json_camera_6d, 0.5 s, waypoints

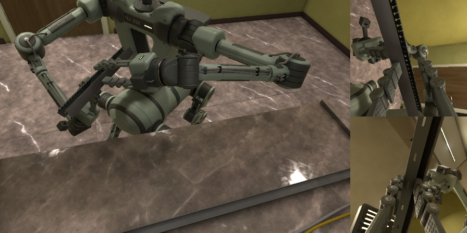R -230 -81 699, 42 -47 -78, 82 57 10, 19. L -184 -114 679, -87 -7 48, -28 -74 -61, 35. Camera 578, 5 -66 -75
{"right": {"position": [-0.230, -0.081, 0.699], "rotation": [-0.395, 0.677, -0.621, 0.819, 0.565, 0.095], "gripper": 0.019}, "left": {"position": [-0.184, -0.114, 0.679], "rotation": [-0.397, 0.671, -0.626, -0.284, -0.739, -0.611], "gripper": 0.035}}

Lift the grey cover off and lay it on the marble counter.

{"right": {"position": [-0.227, -0.080, 0.696], "rotation": [-0.406, 0.677, -0.614, 0.813, 0.574, 0.095], "gripper": 0.000}, "left": {"position": [-0.191, -0.118, 0.681], "rotation": [-0.398, 0.675, -0.622, -0.280, -0.735, -0.618], "gripper": 0.034}}
